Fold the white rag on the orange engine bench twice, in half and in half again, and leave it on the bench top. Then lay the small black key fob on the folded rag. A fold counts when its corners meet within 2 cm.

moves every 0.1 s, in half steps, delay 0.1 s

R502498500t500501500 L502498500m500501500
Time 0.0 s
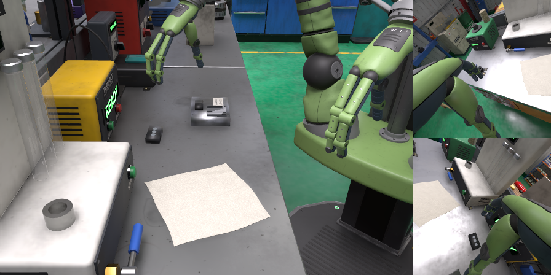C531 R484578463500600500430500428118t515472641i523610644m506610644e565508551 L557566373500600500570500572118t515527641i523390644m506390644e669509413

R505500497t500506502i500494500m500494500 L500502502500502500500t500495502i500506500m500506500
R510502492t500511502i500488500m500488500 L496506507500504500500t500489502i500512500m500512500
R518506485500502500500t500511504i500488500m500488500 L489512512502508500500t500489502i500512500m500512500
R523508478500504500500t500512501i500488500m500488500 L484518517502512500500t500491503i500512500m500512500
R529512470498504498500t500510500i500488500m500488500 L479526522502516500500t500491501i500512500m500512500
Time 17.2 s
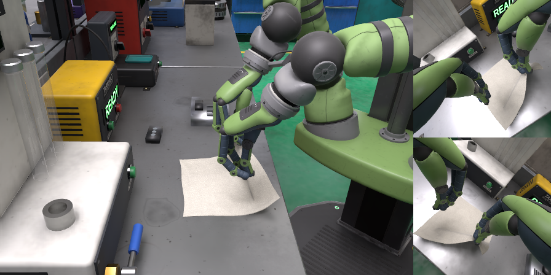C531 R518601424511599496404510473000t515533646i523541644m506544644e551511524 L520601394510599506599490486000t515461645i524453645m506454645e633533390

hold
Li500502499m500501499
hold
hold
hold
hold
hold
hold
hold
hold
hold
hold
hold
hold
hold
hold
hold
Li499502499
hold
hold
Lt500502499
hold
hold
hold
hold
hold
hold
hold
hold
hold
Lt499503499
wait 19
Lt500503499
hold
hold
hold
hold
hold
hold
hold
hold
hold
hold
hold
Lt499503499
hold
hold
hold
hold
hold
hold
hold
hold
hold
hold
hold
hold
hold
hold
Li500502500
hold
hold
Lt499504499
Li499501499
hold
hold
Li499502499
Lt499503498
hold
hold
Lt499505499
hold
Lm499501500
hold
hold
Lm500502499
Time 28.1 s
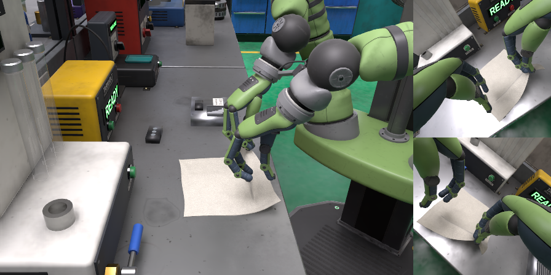C531 R525610429509600495405507471000t515533646i523541644m506544644e553510527 L528605397508599506599492487027t515479647i524437644m506437644e642529389

R541544511 L549520517502498502500
R536540506 L548520517502498502500t500503500
R528534504500500502500 L542518515500498502500
R520530502 L532514511500498502500t500502500
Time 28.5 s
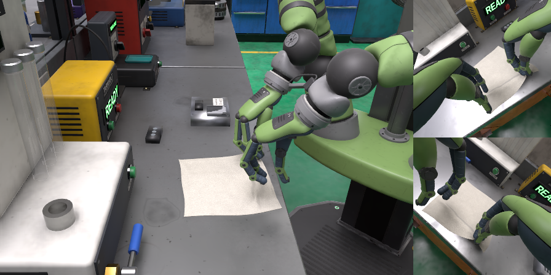C531 R530616431508600495405506470000t515533646i523541644m506544644e553510525 L535608399507600507599494488028t515480647i523437644m506437644e647527390

R514522503 L523508509
L513504505
hold
hold
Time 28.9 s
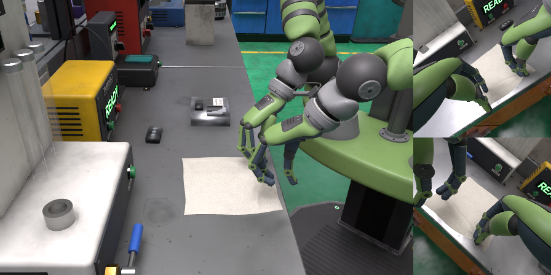C531 R532619431507600495405505470000t515533646i523541644m506544644e553510523 L538610400506600506599495488029t515481647i523437644m506437644e650525391

hold
L499516506500502500500
L496532509t500496500i499503499m500501499
L496544509500504500500t500499500i500502500m500501500
L496544509t500496500i500503499m500502499
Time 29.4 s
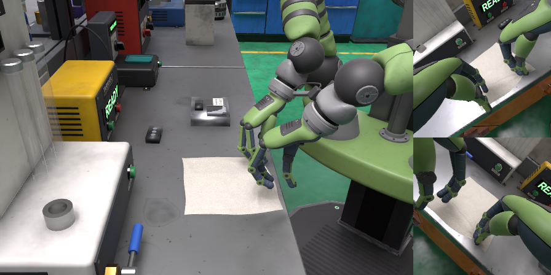C531 R532620431507600495405505470000t515533646i523541644m506544644e553510523 L538614401506600506599494487025t515479647i523439643m506438643e649526390

L499540506t500501500i500500501m500501500
L501534504i500499500
L502522502
R502498500
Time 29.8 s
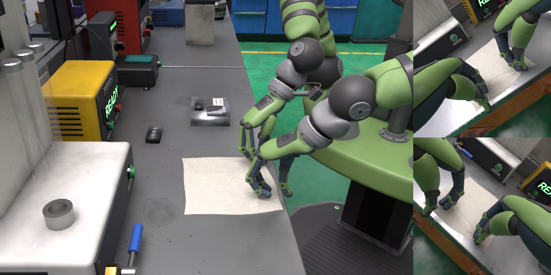C531 R532619431507600495405505470000t515533646i523541644m506544644e553510523 L537620402506600506599494487025t515479647i523439644m506439643e647527389

hold
L502500500
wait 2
L500498502t500495500i500504500m500504500
L498498502
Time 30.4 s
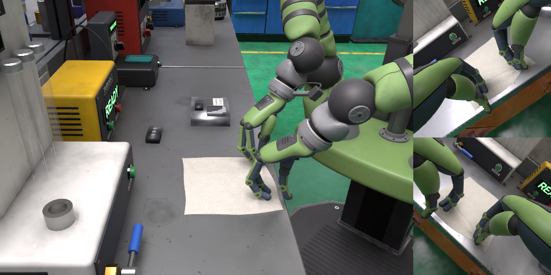C531 R532619431507600495405505470000t515533646i523541644m506544644e553510523 L537621402506600506599495487026t515480647i523438644m506439643e647527389

L495500503t500495500i500504500m500504500
L493500503t500495499i500505500m500504500
Lt500495499m500504500
L496500501t500495499i500505500m500504500
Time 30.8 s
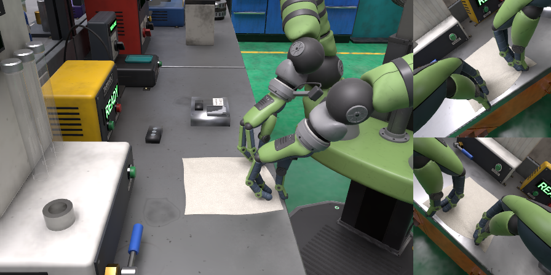C531 R532619431507600495405505470000t515533646i523541644m506544644e553510523 L536621402506600506599494486011t515471646i523445644m506445643e646528389

L496500501t500495499i500505500m500504500
L494500501t500495499i500505500m500504500
L494500501t500495499i500505500m500504500
L496500501t500495499i500505500m500504500
